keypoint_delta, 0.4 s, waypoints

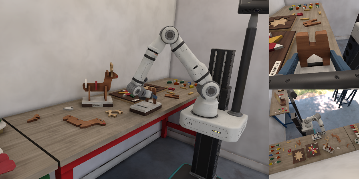R 133 403 1345, 55 41 73, 80 0 -60, 78. Base. Camera 490, 1 26 97, 100 -5 0

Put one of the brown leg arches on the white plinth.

R500514500507499494492499505 B500500500
